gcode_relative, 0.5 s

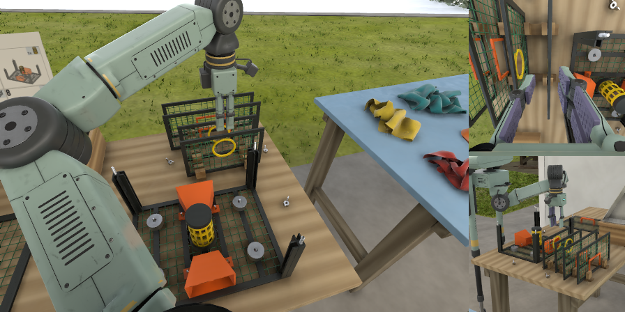R 696 -207 211, 4 -1 -100, -99 15 -4, 36. Base. Head -24 44. Camera 231 -34 550, 66 -29 -69, -41 -91 0

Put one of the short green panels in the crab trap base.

G91 G1 X-1.5 Y1.0 Z-63.9 A-0.2 B-0.3 C0.0 S35.5
